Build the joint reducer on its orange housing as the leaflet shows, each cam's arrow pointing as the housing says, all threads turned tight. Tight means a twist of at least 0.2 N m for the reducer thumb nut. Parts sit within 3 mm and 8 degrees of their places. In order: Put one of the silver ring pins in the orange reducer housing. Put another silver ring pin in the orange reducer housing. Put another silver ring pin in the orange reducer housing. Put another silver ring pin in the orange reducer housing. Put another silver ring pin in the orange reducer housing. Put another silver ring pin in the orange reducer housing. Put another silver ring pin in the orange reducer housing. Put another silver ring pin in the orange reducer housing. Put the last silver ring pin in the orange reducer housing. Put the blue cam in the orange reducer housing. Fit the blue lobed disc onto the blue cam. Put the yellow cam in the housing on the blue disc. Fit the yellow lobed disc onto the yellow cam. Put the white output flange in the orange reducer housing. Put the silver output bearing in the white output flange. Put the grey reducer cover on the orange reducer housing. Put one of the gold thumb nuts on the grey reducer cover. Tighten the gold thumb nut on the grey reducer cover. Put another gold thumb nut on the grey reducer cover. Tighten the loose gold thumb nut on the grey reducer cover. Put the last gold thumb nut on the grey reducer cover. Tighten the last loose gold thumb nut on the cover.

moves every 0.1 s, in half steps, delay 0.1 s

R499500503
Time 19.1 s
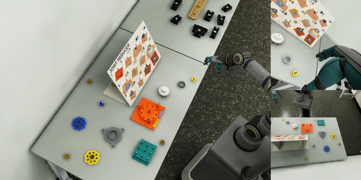C559 R620835482500600500428500570080t513490603i518589604m503590605e677783396

R498502501t500506501i500494501m500494500
R496508502t500511501i500489501m500488500
R495512503t500511501i500487501m500488500
R493514504t500512500i500489500m500488500
R491514505t500511500i500489500m500488500
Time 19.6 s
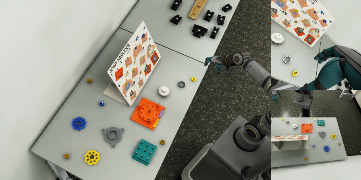C559 R620836482500600500428500570067t513499605i518578606m503579605e677783397

R491514505t500512500i500490500m500488500
R489516505t500512500i500489500m500488500
R489520505t500511500i500488500m500488500
R488524506t500510500i500487500m500488500
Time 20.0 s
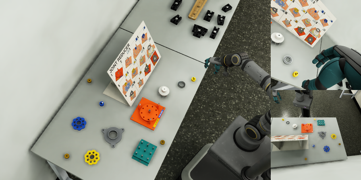C559 R618838482500600500428500570040t513513605i518565606m503565605e676783398

R486528507t500510500i500494500m500495500
R484532508t500504500i500495500m500495500
R484532508t500504500
R481532507t500504499i500495499m500497499
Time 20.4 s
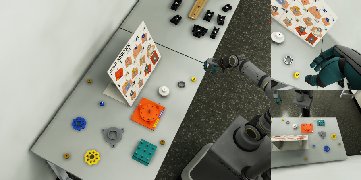C559 R616843483500600500428500570018t513524605i518554606m503555606e674783400

R481532507t501512496i500492497m500495498
R481534507t500501500i500501500m500500499
R482538509m500501501
R480538510m500502501
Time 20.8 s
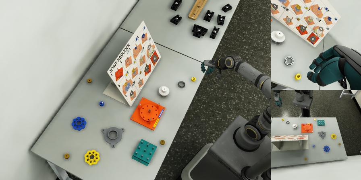C559 R614847484500600500428500570006t513530603i518548604m503551604e672782402

R480540510
R478540509
R479540508
R479538508
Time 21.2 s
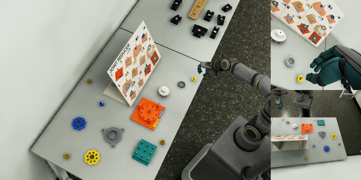C559 R610854486500600500428500570014t513526605i518553606m503552605e669783406

R481534507
R483532506
R483530506
R483530506
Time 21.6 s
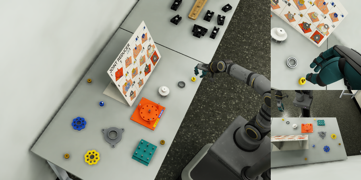C559 R607860487500600500428500570014t513526605i518553606m503552605e666783409

R484530508
R486528507
R488526506
R489520505
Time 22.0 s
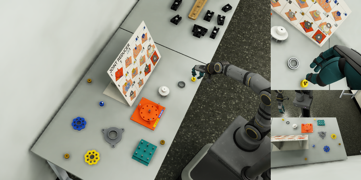C559 R605864488500600500428500570014t513526605i518553606m503552605e664784412

R491516505
R491512505
R493512504
R493512504
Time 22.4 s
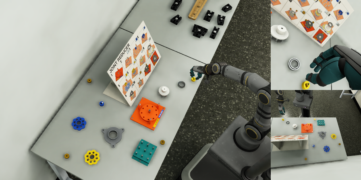C559 R603867488500600500428500570014t513526605i518553606m503552605e662784414

R495512503
R495510503
hold
hold
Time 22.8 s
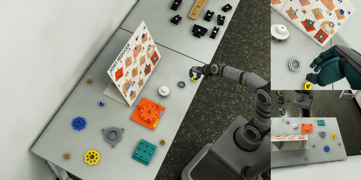C559 R602869489500600500428500570014t513526605i518553606m503552605e661785415

hold
R501500502
B500505505
B501516517
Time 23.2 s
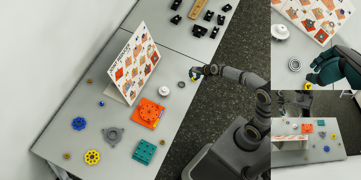C559 R602870489500600500428500570014t513526605i518553606m503552605e660785415

B502532533
B503546547
B503556557
B503560562
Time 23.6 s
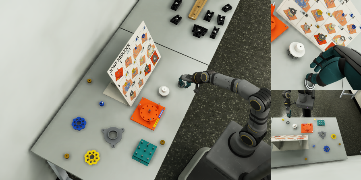C559 R583870471500600500422500562014t513526605i518553606m503552605e650785406

B503558560
B503550552
B502538539
B501522523
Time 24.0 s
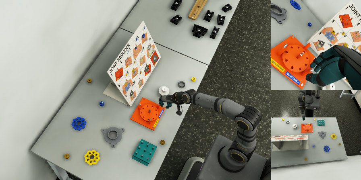C559 R557870441500600500414500550014t513526605i518553606m503552605e632785385

hold
hold
hold
hold
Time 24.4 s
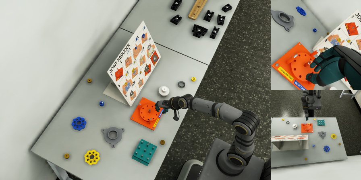C559 R552870433500600500412500547014t513526605i518553606m503552605e628785379

hold
hold
hold
R495500485500506500500
R490502467500512500500
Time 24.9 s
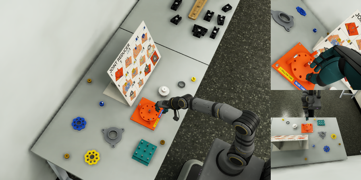C559 R552870433500600500412500547014t513526605i518553606m503552605e628785379

R482506437500520500500
R473508415500528500500
R467510395500534500500
R462508385500538500500
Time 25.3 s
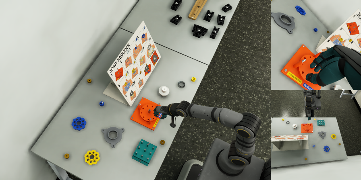C559 R549871423500600500417500556014t513526605i518553606m503552605e629784376

R460508377501542502500
R459508370501546502500
R457508367501548502500
R456508363501550502500e452514453
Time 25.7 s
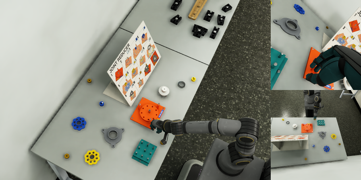C559 R544872406501600499429501571014t513526605i518553606m503552605e628784370

R456510365501548502500
R459512366501546502500
R466516387501538502500
R475524414500530500500
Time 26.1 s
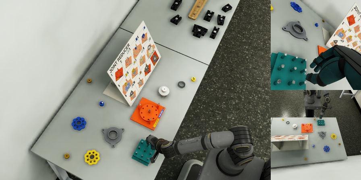C559 R536874382500600500453500588014t513526605i518553606m503552605e620787363

R485530447
R491534473
R497526490
R499516498
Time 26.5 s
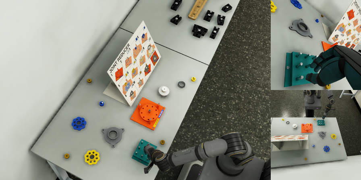C559 R533879373500600500462500592014t513526605i518553606m503552605e613791357

hold
hold
hold
hold
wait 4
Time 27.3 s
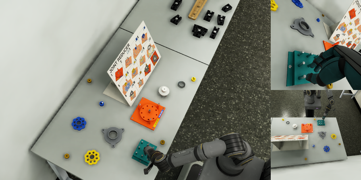C559 R533880373500600500462500592014t513526605i518553606m503552605e612791357

R502512504500502500500
R503526501
R504538500
R504542500
R503542501
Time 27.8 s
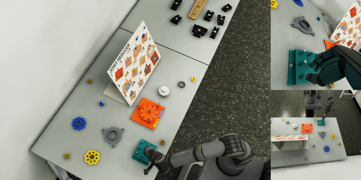C559 R533882373500600500462500593014t513526605i518553606m503552605e610792356

R502536504
R501524502
hold
R501504502
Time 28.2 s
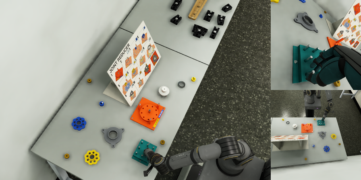C559 R534889373500600500463500593014t513526605i518553606m503552605e608794355

hold
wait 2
Rt500506500i500494500m500495500
hold
Rt500506500i500493500m500495500
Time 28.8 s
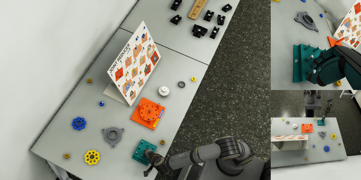C559 R534890373500600500463500593012t513527605i518552606m503552605e608794355

Rt500505500i500493500m500495500
Rt500505500m500495500
Rt500503499i500497499m500499500
Rm500500499
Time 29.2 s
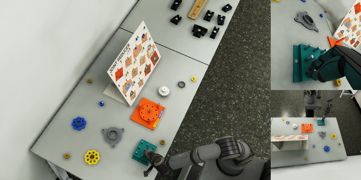C559 R534890373500600500463500593001t513532605i518545606m503546606e608794355

hold
hold
hold
R501492502
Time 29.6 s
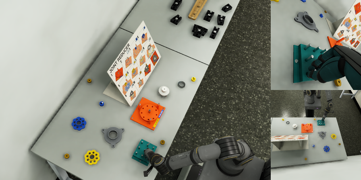C559 R534890373500600500463500593001t513532605i518544606m503547605e608794355

R501478502
R501456502
R499432503
R498414510500502500500
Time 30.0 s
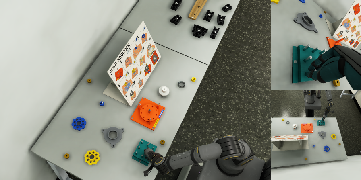C559 R534887373500600500463500593001t513533605i518544606m503547605e609793355

R497400526500508500500
R497410555500518500500
R492436596500530500500
R492466630500542500500
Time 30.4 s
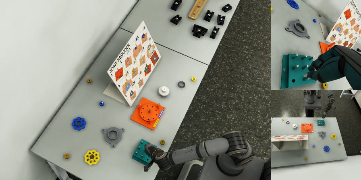C559 R533873376500600500466500594001t513533605i518544606m503547605e614790359

R489486651500548500500
R488496658500550500500
R489498660500552500500
R490500662500552500500
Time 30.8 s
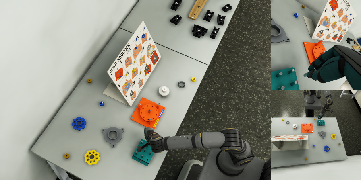C559 R532869397500600500489500599001t513533605i518544606m503547605e609792362

R489500660500552500500
R490500662500552500500
R489500660501550502500
R491506655501550502500
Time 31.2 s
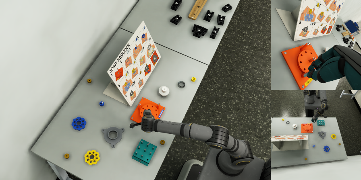C559 R530869422500600500517500599001t513533605i518544606m503547605e599799369

R491518646501546502500
R494540617501538502500
R495562579501524502500
R498570541
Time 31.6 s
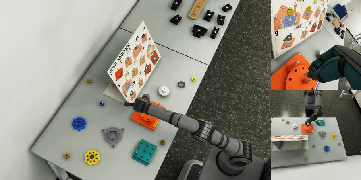C559 R529870442500600500540500592001t513533605i518544606m503547605e588814382

R499566516
R501548506
R501528502
R500512500500500500500
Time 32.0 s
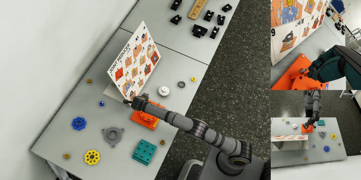C559 R528882450500600500546500589001t513533605i518544606m503547605e585821386

hold
hold
hold
hold
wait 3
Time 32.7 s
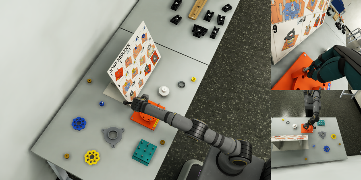C559 R528883450500600500546500589001t513533605i518544606m503547605e585822386

hold
R499502498
R498504496
R499508498
R502510499
R505510502
R505510502
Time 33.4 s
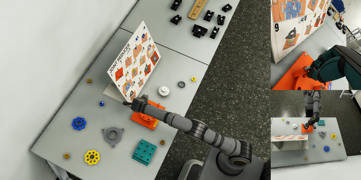C559 R528884449500600500546500589001t513533605i518544606m503547605e585822386

R505508502
R504510503
R503510501
R500512500
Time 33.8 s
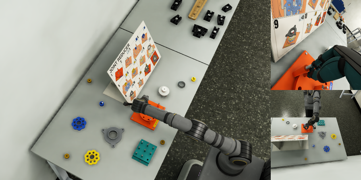C559 R529886450500600500546500589001t513533605i518544606m503547605e585822385

R497512499
R496512497
hold
hold
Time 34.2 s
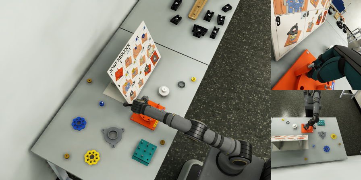C559 R528888449500600500547500589001t513533605i518544606m503547605e584823385

hold
hold
Rt501501500i500499500
Rt500499500i500501500m500499500
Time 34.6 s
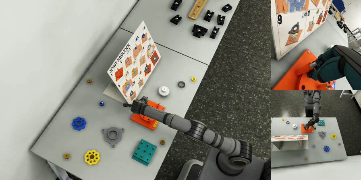C559 R528888449500600500547500589001t513533605i518544606m503547605e584823385

Rm500501500
Rt500498500i500502500m500502500
Rt500498500i500503500m500503500
Rt500497500i500503500m500504500
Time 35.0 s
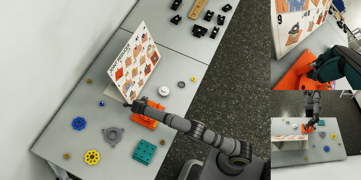C559 R528888449500600500546500589002t513531605i518545606m503548606e584823385

Rt500495500i500507500m500505500
Rm500503500
Ri500504500
Rt500499500
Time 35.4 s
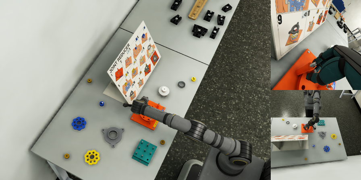C559 R528888449500600500546500589013t513527605i518551606m503553605e584823385

R501492502
R501476502
R501456502
R502434499
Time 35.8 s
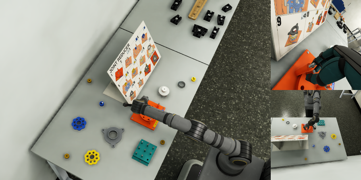C559 R528887449500600500546500589014t513526605i518553606m503553605e584823385

R503428476500502500500
R510434435500504500500
R516454393500508500500
R520474362500510500500
